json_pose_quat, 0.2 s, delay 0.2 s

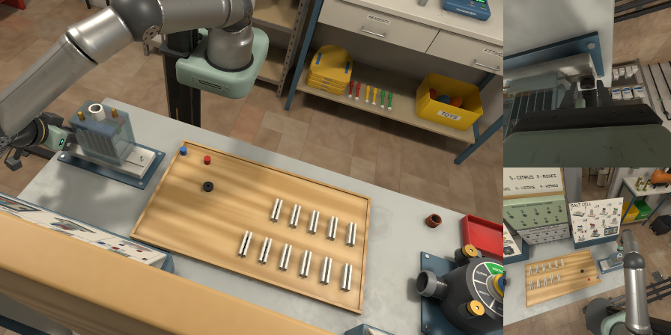R -225 -457 54, 14 67 -73, -98 20 0, 36. Base. Camera 296 -895 757, -7 59 -81, 95 28 13
{"arm": {"position": [-0.225, -0.457, 0.054], "rotation": [0.285, -0.587, 0.722, 0.230], "gripper": 0.036}, "base": [0.000, 0.000, 0.000]}

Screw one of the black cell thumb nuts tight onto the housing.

{"arm": {"gripper": 0.000}}
